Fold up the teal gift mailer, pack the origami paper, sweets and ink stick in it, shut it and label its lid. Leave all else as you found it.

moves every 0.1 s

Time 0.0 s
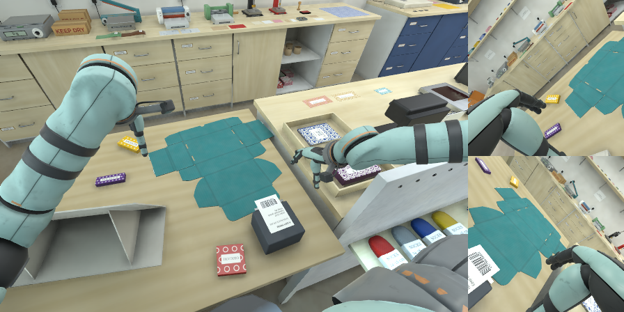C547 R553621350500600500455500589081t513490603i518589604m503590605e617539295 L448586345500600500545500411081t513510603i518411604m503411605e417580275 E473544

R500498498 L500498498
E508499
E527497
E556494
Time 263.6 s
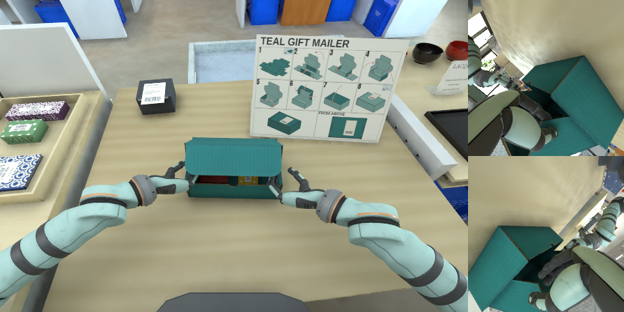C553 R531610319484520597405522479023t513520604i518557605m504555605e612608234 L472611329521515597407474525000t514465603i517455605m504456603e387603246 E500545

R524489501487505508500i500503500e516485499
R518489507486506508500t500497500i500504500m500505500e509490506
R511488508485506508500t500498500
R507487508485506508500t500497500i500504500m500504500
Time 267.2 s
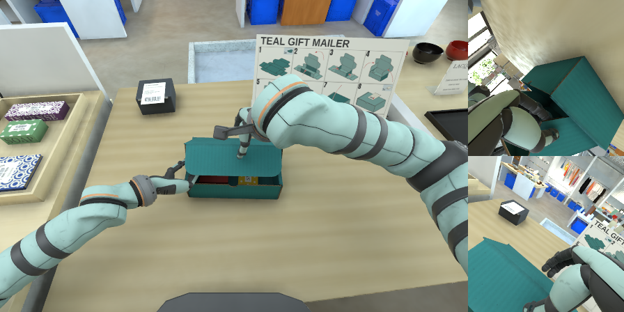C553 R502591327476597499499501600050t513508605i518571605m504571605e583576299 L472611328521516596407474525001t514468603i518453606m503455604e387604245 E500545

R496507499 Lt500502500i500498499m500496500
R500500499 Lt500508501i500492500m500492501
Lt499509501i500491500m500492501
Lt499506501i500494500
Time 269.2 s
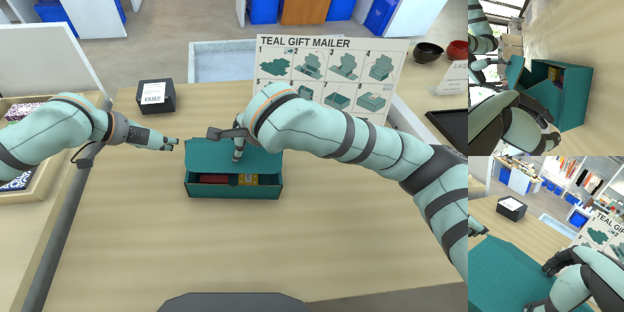C553 R501594327475597498502503600050t513508605i518571605m504571605e582577299 L457603339504580559402493516015t513473603i518446605m503444605e381575270 E500545

L524496531483495500500t500497500i500502500m500501500
L528497532483495500500t500506502i500498501m500499501
L530498531483495500500
L533499528484495500500
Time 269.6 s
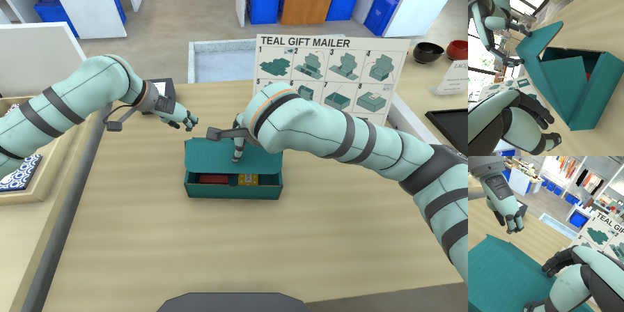C553 R501594326475597498502503600050t513508605i518571605m504571605e581577299 L468603353501594535401497510017t513475605i518445605m504445605e397571289 E500545

Rm499499500 L536502524485495500500t500502500
L543507516487496500500
L548513509488496499500
L546518506490496499500
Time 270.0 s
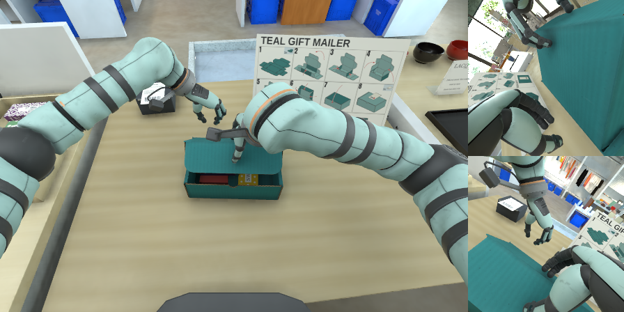C553 R501594326475597498502503600050t513508605i518571605m503571605e581577299 L486607361500599512400499504019t513477605i517445605m504444605e419569301 E500545

L538522504492497500500
Rm500499500 L522526501
L506526498
L499516497
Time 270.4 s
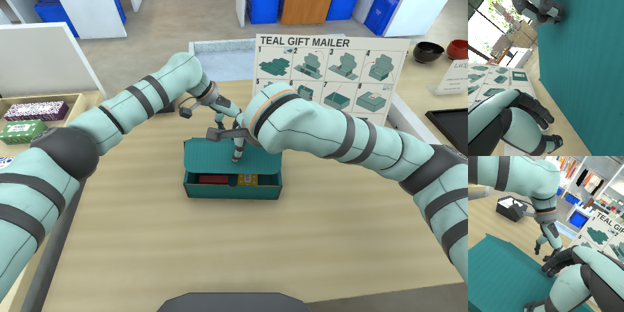C553 R501594326474597498502503600050t513508605i518571605m503571605e581577299 L496618362499600505400499502019t513477605i517445605m504444605e431573303 E500545

L499504498
L500500498500500500500
hold
hold
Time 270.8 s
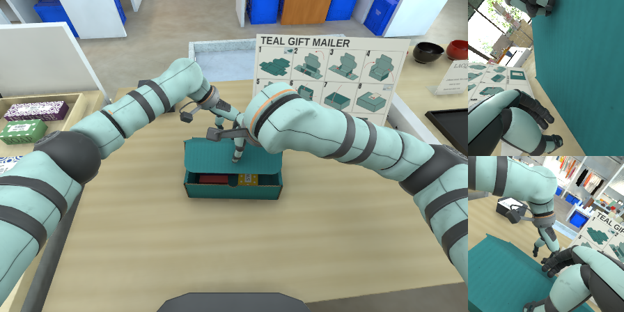C553 R501594326475597498502503600050t513508605i518571605m503571605e581577299 L496620362500600505400499502019t513477605i517445605m504444605e432574303 E500545

R501502501497500501500 L500501495
R501505503496500501500 L500503491
R501506501503500500500 L500502492
R500505499510500499500 L500500494
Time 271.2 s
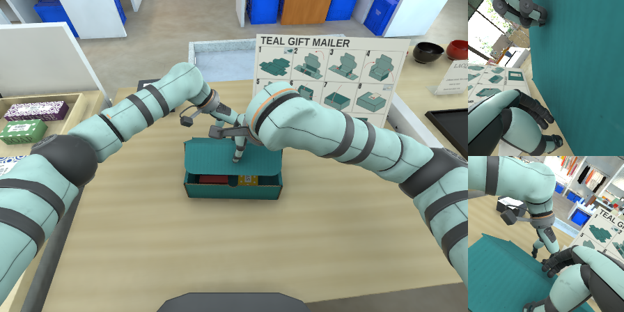C553 R501595327474596497502503600051t513508605i518571605m504571605e582579298 L497621359499600505400499502019t513477605i517445605m504444605e430575302 E500545

R500507498514500499500
R500509497515500500500
R500509498512500500500
R500509500508500500500m500501500
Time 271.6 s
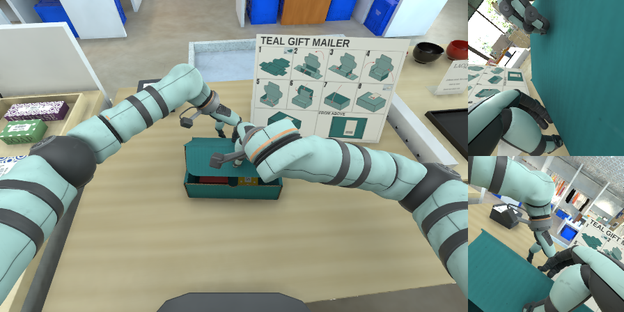C553 R501599328475595516502484599051t513507605i518571605m503570605e583585295 L497621359500600505400499502019t513477605i517445606m504444605e429576302 E500545

R500510501505500500500
R500511501504500500500 Li501500500
R500509501503500500500
R500509501502500500500
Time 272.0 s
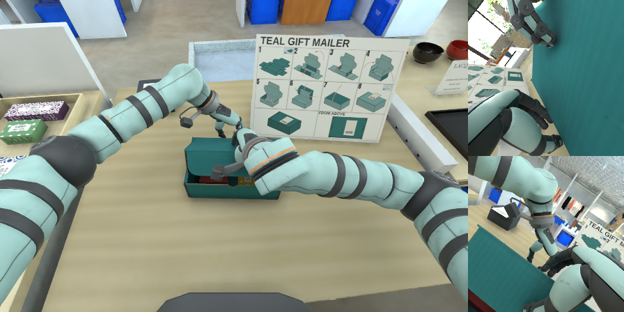C553 R501604329474594522502478598053t513506605i518571605m503572605e584588293 L497621359500600505400499502019t513477605i518445606m504444605e429576302 E500545

R500508500
R500507498502500500500t500505500i500498500m500499500
R500507498t500509500i500495500m500497500
R500506497
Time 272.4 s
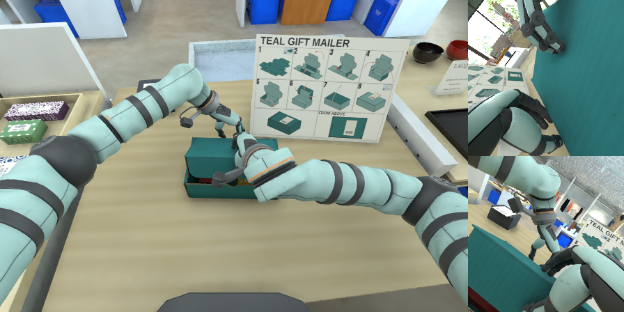C553 R501607329475594524502475597053t513505605i518570605m504573605e585590291 L497621359500600505400499502019t513477605i518445606m504444605e429576302 E500545

R500506497t500508500i500497500 Li500499499
R500506497
R500505496500500500500
R500504496
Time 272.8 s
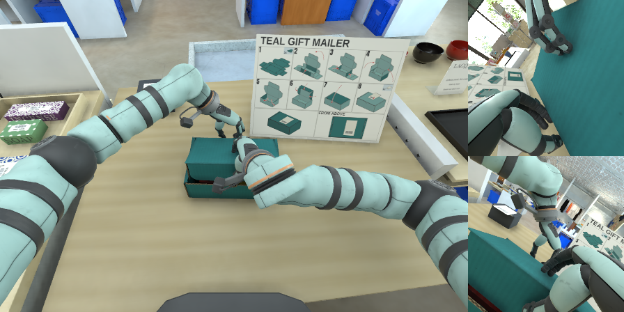C553 R501609327475593525502474597051t513507605i518568605m504573605e585591290 L497621359500600505400499502019t513477605i518445604m504444605e430576302 E500545

hold
Li500500501
hold
hold
R499502497t500505500
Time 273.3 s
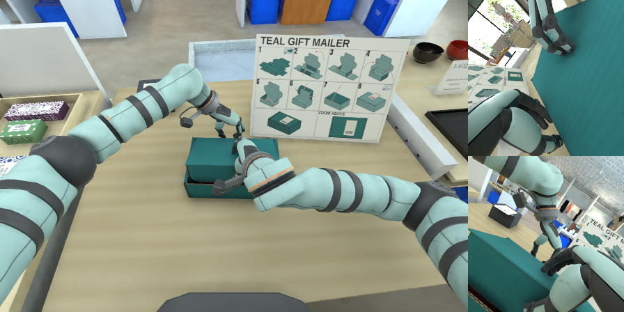C553 R501609327475593525502474597051t513507605i518568605m504574605e585592290 L497621359500600505400499502019t513477605i518445605m504444605e429576302 E500545

R499504495
R499503492497501500500t500503500i499500500m500496500
R499501490494501500500t500499500i500504500m500498500 L500496499
R499499489493500500500t500496500i500507500m499500500 L499485501
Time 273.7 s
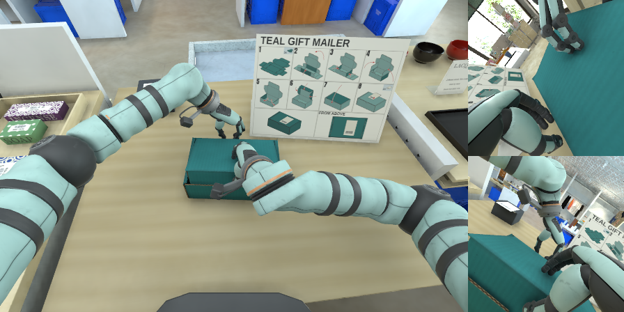C553 R501610324475595521502479598053t513508605i518570606m504576605e584593289 L497620359499600505400499502019t513477605i518445605m504444605e429575302 E500545

R499499489493500501500i500505500m499499500 L499474504501501500500
R500501490493500501500t500494500i500506500m499501500 L496471506502504502500
R500504491492500500500 L491475507504507505500
R500506493492500500500t500495500i500505500m500502500e500499501 L487482506506510508500
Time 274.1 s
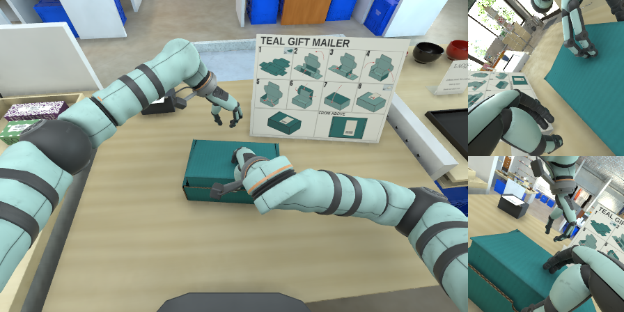C553 R501612320474596510502490599065t513502605i518577606m503581605e583595288 L494609363495599510401494510019t513477605i518445605m504444605e430569304 E500545

R500507494493500500500 L484489504507513509500
R500508495494500500500 L483492504507514510500
R499509497495500500500m499496501 L483493504508513510500
R500509498m499495501 L483493503508513510500
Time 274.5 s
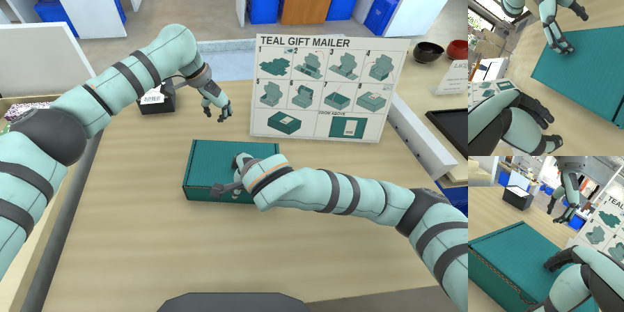C553 R501616318474597503502497600070t513499605i518579606m504583605e583595288 L486606365484596524407477528019t513477605i518445605m504444605e430564305 E500545

R500508498498500500500m499494501 L483493503507513510500
R500506498 L482493504507513510500
R500506498m499494501 L482493504508513510500
Rm499493501 L483494504508513510500
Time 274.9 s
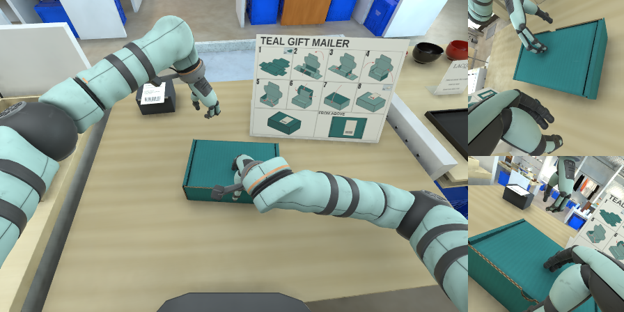C553 R501617319475597504502497600070t513499605i518579606m504583604e584596288 L477604368476589539419460543019t513477605i518445605m504444605e428561306 E500545

R499504499m499492501 L483494504507514510500
R499497500m499491502 L482493505507514510500
R500488500t500502500i500498500m499493502 L482494505508513510500
R500477500499498500500t500507500i500493500m500492501 L480498504509509512500
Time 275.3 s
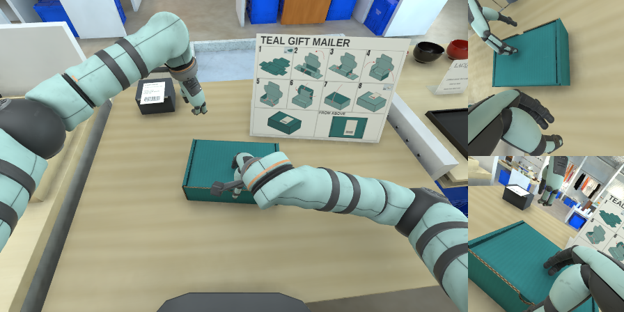C554 R501613318475597502502498600065t513500605i518578606m503576606e583595288 L469601371472579554437442552019t513477605i518445605m504444605e424559305 E500545

R501472500501495500500t500511500i500489500m500491500 L477503504509506513500
R504480502502489499500t500510500i500489500m500488499 L475507506510504514500
R506489504502484498500t500510500i500489500m500488500 L475510507511502514500
R507493505502483498500t500510500i500489500m500487500 L475512507511501514500
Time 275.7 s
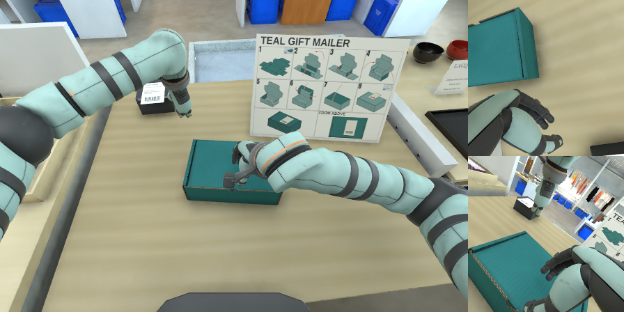C553 R503607320476597500483496598040t513511605i518565606m503563606e587589290 L457605375460562567454423544019t513477605i518445605m504444605e419561304 E500545

R507495505502482498500t500510500i500488500m500488500 L475512507511502514500
R507495505502482499500t500510500i500489500m500494500 L474512506511502515500
R506495505502482499500t500510499i500493499m500495499 L473512506511501515500
R507495505503482498500t500503499i500496499m500497499 L474512507511501514500
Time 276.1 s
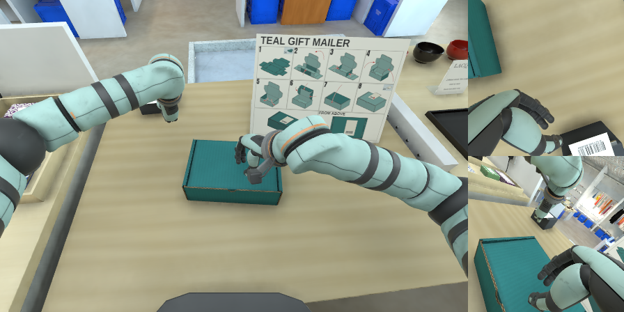C553 R506605323480598497456493590018t513523605i518553605m503554605e594586289 L445611379450540577474408531019t513477605i518445605m504444605e415565301 E500545

R507495505503482498500t501512496i500490497m500493498 L475513509511502514500
R507495505503482498500t500503500i500499500m500499500 L480518512510505514500
R506495505502482498500t500507498i500497499m500498499 L486521516508508513500
R506494505502482498500t501515495i499492497m500496498 L488517518505506509500
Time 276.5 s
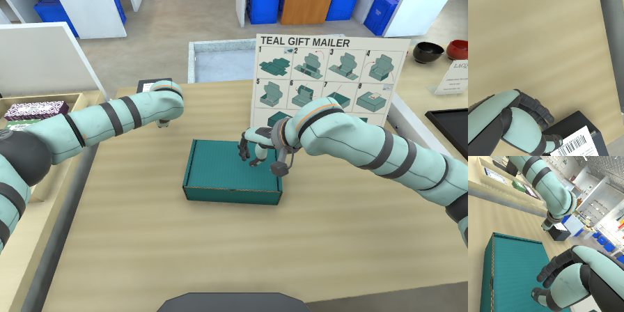C553 R509603325484599496433492574008t513529603i518549604m503550604e599582287 L437619386451519585495402519019t513477605i518445605m504444605e414570300 E500545

R507495504503482498500t499497501i500502501m500501501 L489510517503503505500
R507495504503482498500t500503500i500498500m500499500 L494503510
R507494505503482498500t499491503i501507502m500504501 L499499502501501500500
R508495505503482498500t500495502m500503501
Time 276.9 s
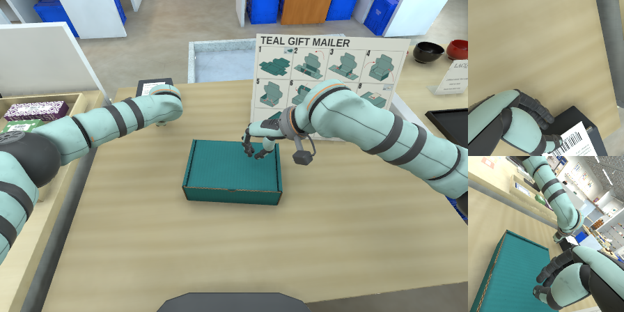C553 R512601328488599496415491552007t513530603i518549604m503550604e602578287 L435620390452516586498401517019t513477605i518445605m504444605e417571300 E500545

R509498506503482497500
R511500509504482496500
R514502512506483495500
R516503512506484495500
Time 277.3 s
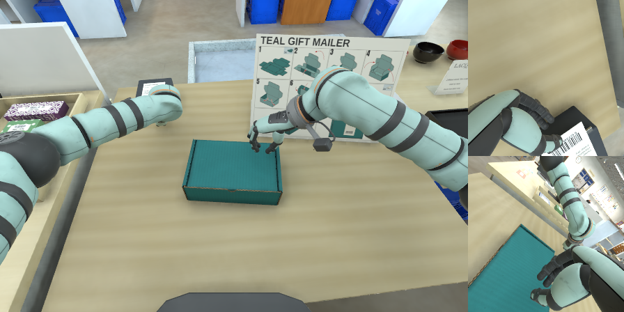C553 R518602333495600501404494526013t513527605i518552605m503552606e602576288 L435620390452516586498401517019t513477605i518445605m504444605e417571300 E500545

R516503512506484495500
R516503512506483495500
R514502510505485496500
R508501505503491497500
